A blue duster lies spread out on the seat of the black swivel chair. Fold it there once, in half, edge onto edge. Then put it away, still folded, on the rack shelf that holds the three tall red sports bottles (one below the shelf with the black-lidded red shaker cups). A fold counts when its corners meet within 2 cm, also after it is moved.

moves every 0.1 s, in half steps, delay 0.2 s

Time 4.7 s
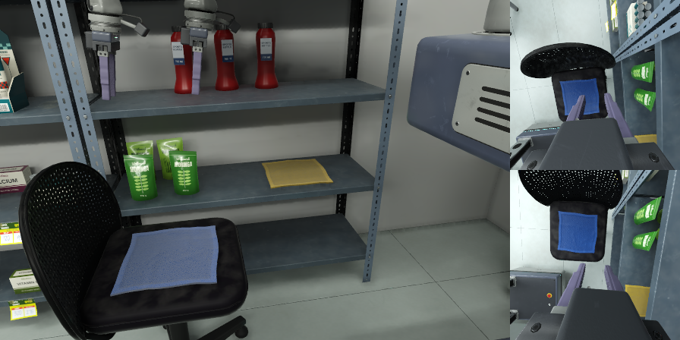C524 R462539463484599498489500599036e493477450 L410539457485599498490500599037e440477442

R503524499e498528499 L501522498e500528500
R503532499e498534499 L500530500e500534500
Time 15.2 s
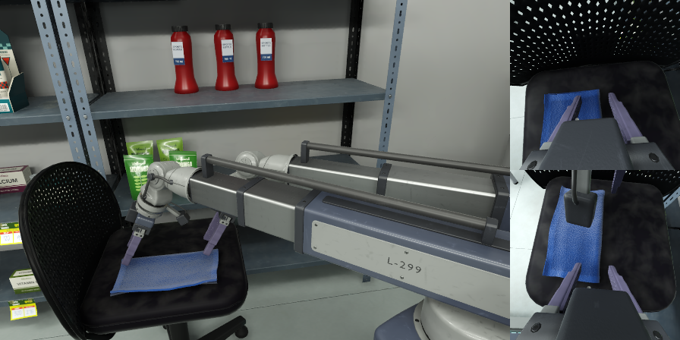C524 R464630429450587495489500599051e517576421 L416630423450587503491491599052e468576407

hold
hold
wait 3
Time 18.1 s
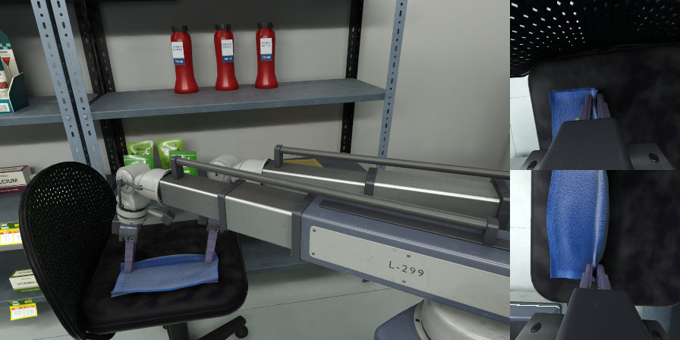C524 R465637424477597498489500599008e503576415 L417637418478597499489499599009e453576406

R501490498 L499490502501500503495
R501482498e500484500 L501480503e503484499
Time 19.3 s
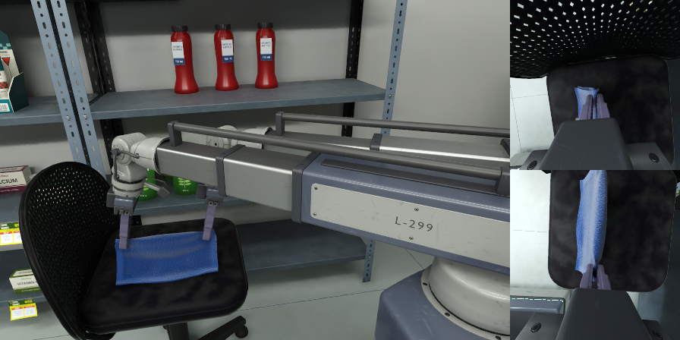C524 R466619424476597497489500599008e504558415 L417619418476597499489498599007e454558405

R503440499e500454500 L502438501e500454500
R500440500e498454499 L503438499e500454500
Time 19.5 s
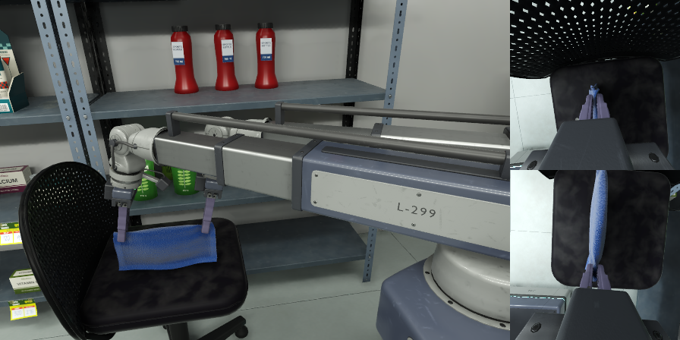C524 R465613424476597497489500599008e503553415 L417613418476597499489498599007e454553405

R500440500e497454501 L503440499e500454500
R500440500e500454500 L500438500e498454499
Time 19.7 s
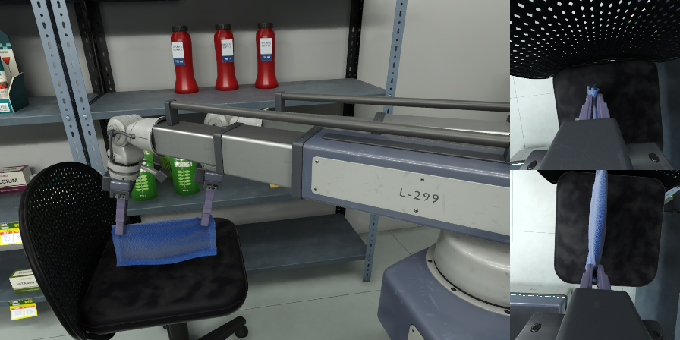C524 R465608424476597497489500599008e504548415 L417608418476597499489498599007e454548405

R503440499e500454500 L500438500e497454501
R503438499e500454500 L500438500e500454500
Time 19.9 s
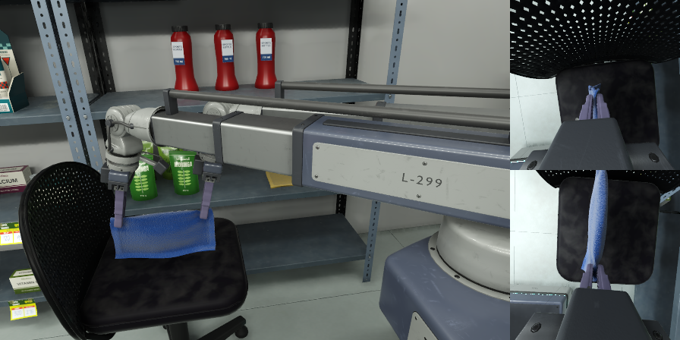C524 R465603424476597497489500599008e503543415 L417603418476597499489498599007e454543405

R502438501e500454500 L500438500e500454500
R500440500e499454502 L502438501e500454500
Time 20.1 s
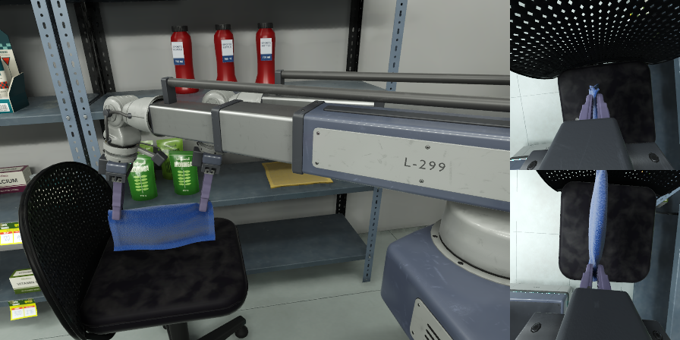C524 R465598423476597497489500599008e503538415 L417598418476597499489498599007e454538405

R500440500e497454501 L503440499e500454500
R503438499e500454500 L503438499e500454500
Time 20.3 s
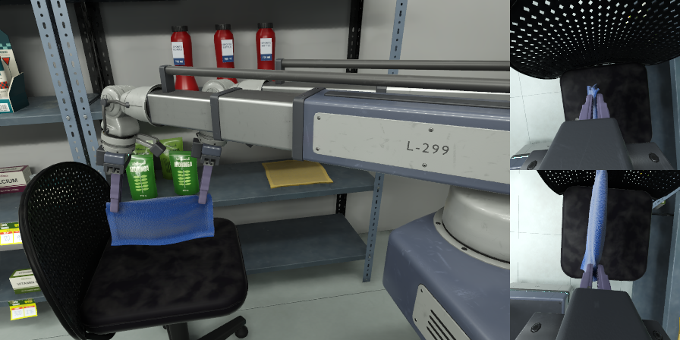C524 R465594423476597497489500599008e504533415 L417595418476597499489498599007e454533405

R502440501e500454500 L500440500e498454499
R502438501e500454500 L500438500e499454502
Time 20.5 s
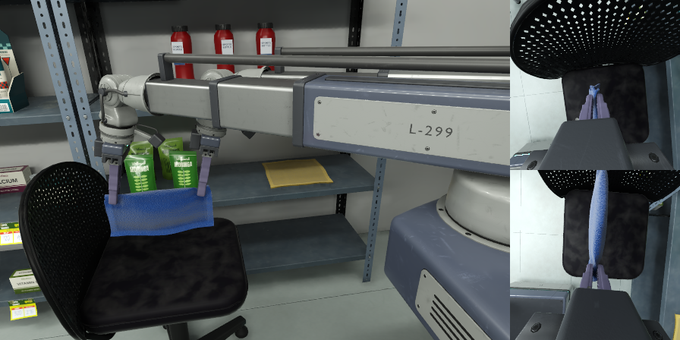C524 R465588423476597497489500599008e503528415 L417588418476597499489498599007e454528405

R500440500e499454502 L500438500e500454500
R503438499e500454500 L503438499e500454500
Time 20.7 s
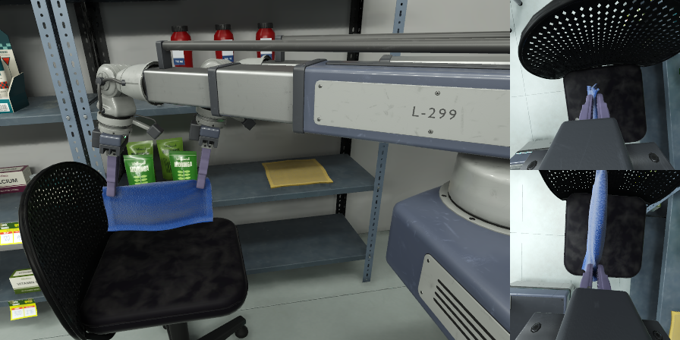C524 R465583424476597497489500599008e504523415 L417583418476597499489498599007e454523405

R503440499e500454500 L502440501e500454500
R502440501e500454500 L502440501e500454500
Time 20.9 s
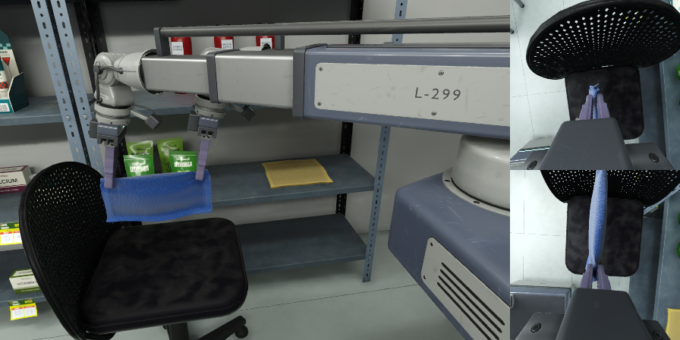C524 R465578424476597497489500599008e504518415 L417578418476597499489498599007e454518405

R500442500e497454501 L500440500e497454501
R500446500e496454500 L501444498e497454501
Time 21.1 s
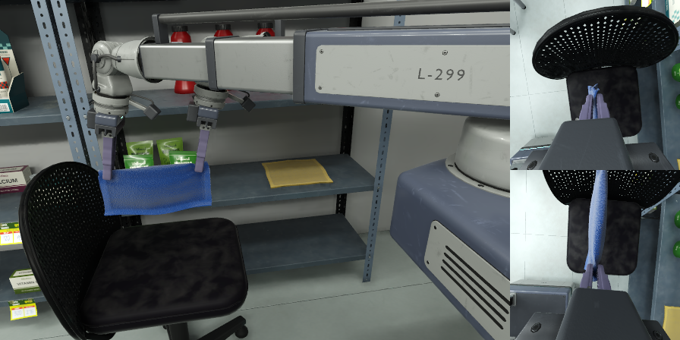C524 R466573423476597497489500599008e504513415 L417573418476597499489498599007e454513405

R503454499e493456500 L503452499e493456500
R503464499e496466500 L502464501e495466501
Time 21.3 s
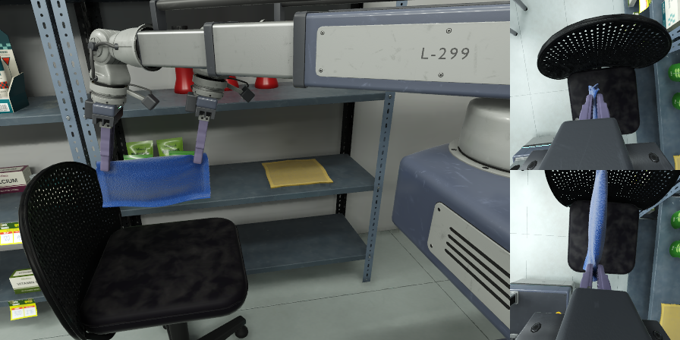C524 R465569424476597497489500599008e503508415 L417570418476597499489498599007e454508405

R502478501e497480501 L502476501e496480500
R502490501
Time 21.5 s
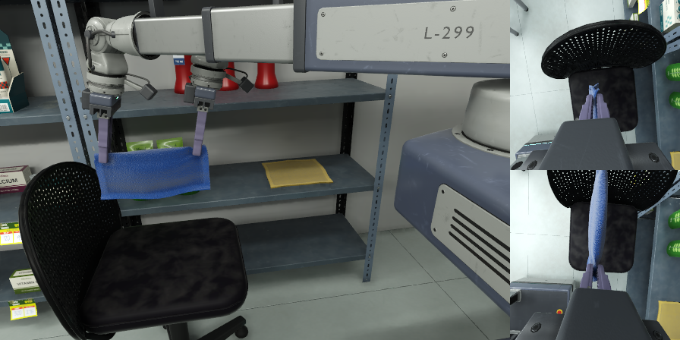C524 R465564423477597498489500599008e503504415 L417564418477597499489498599007e454504405

hold
hold
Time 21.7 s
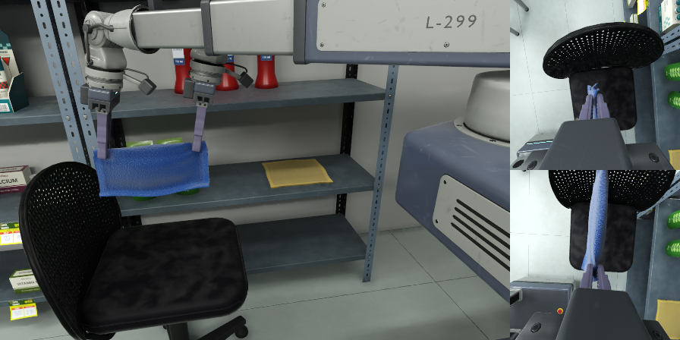C524 R465562423477597498489500599008e503501415 L417562418477597499489498599007e453501406

hold
hold
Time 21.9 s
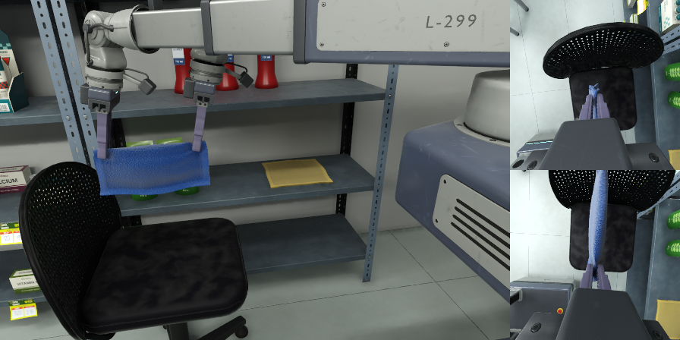C524 R465562424477597498489500599008e503501415 L417562418477597500489498599007e453501405

hold
hold
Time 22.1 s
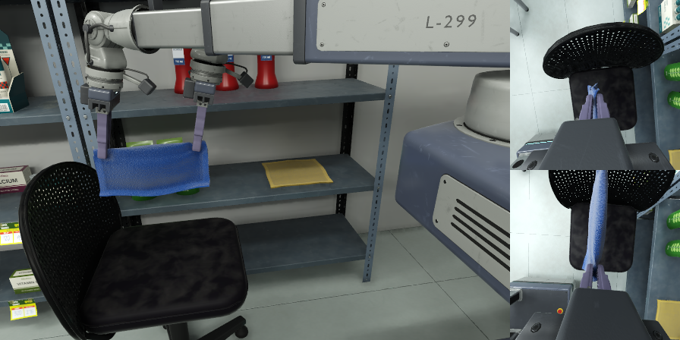C524 R465562424477597498489500599008e503501415 L417562418477597500489498599007e453501405

hold
hold
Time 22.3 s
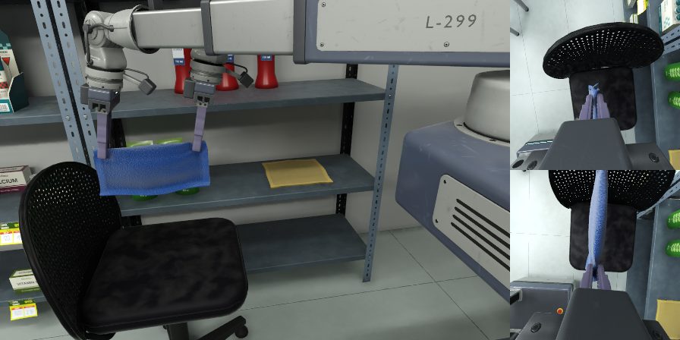C524 R465562424477597498489500599008e503501415 L417562418477597500489498599007e453501405

hold
hold
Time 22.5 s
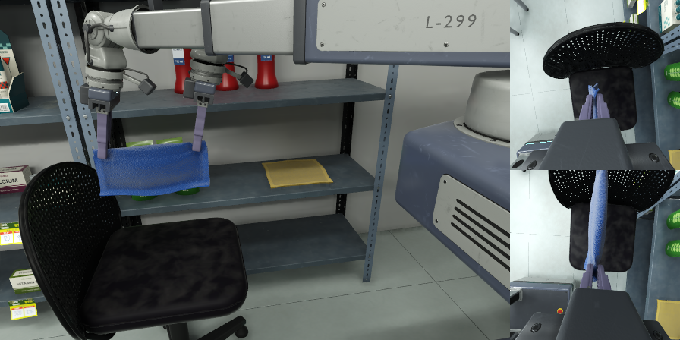C524 R465562424477597498489500599008e503501415 L417562418477597500489498599007e453501405

hold
hold
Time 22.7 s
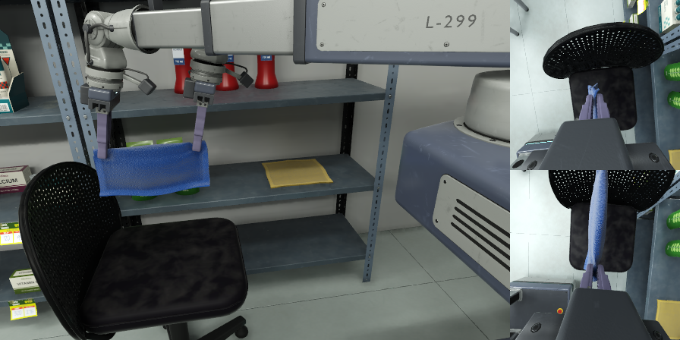C524 R465562424477597498489500599008e503501415 L417562418477597500489498599007e453501405

R515496507 L515496507
R534496514 L534496514
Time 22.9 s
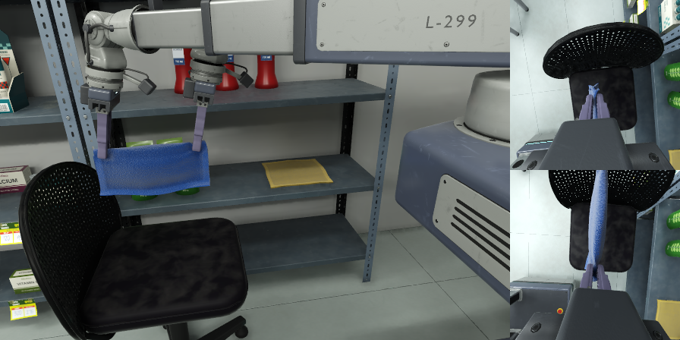C524 R465562424477597498489500599008e503501415 L417562418477597500489498599007e453501405

R562496526503500499500 L562496526503502499500
R585498537507500497500 L585496537507502497500
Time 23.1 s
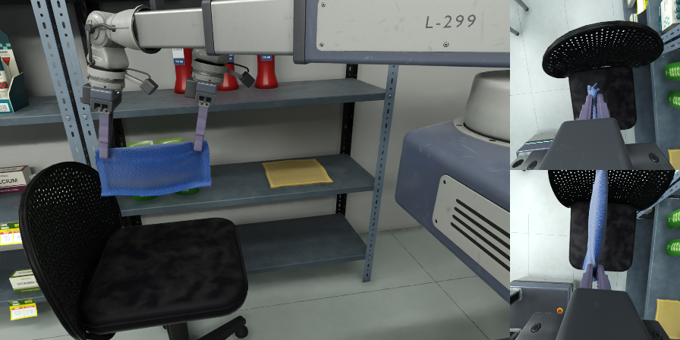C524 R467562424477597498489500599008e504501415 L419562419477597500489498599007e454501406

R600498544510502495500 L600498544510502495500
R606500548514502492500 L606498548511502493500
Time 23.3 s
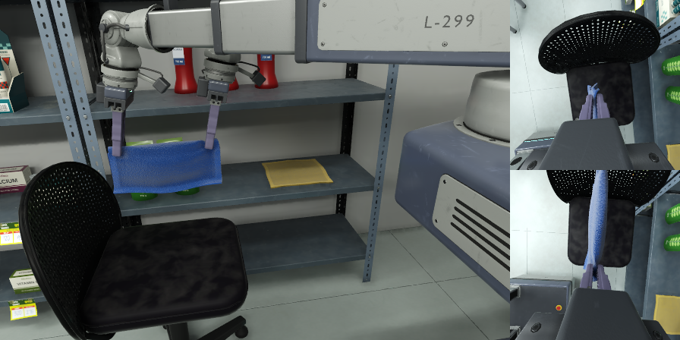C524 R474562427478597499489499599008e509501417 L426562422478597501490497599007e459501407

R606498548517502491500 L606496548517502491500
R605496550521502492500 L604496549520502491500
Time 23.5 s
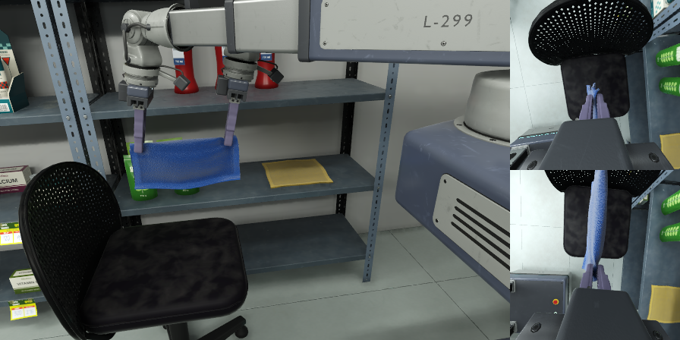C524 R485562432479598503490495599008e518501419 L437563427480598505490493599007e468501409

R606494553525502489500 L607492551524502491500
R605492554528502489500 L606490553527502491500
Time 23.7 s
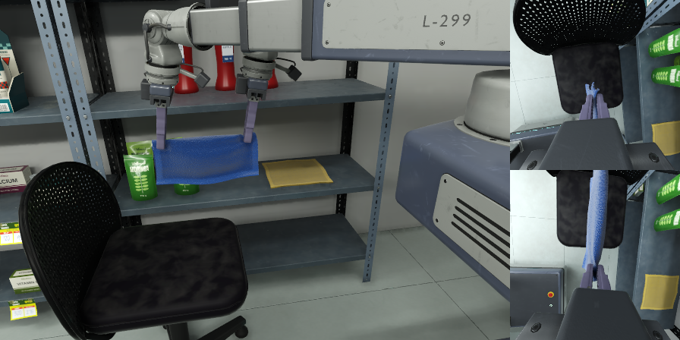C524 R496562437482598509490489599007e526501419 L447562432483598511491487599007e476501409

R604486556529502492500 L604486552529502492500
R604482556530502493500 L602482555529502492500
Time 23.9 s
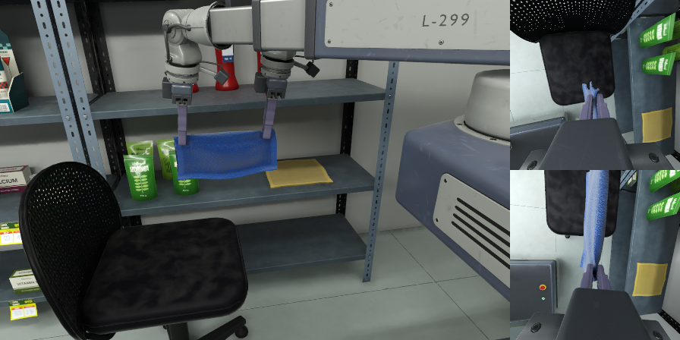C524 R504562442485598516490482598007e535501419 L456562436485597517491482598007e485501409

R603478558530500493500 L603478558530502493500
R599474557532500494500 L599474557530500493500
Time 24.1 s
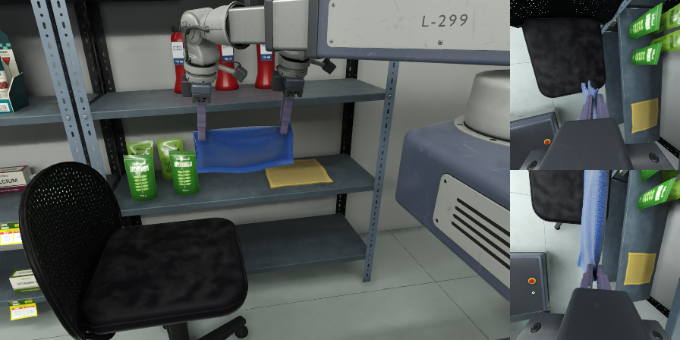C524 R515561447488596526491473596007e543501418 L466561441488596526490472596007e493501408

R598470562531500495500 L597470559531500495500
R595468563530500497500 L595468560530500497500
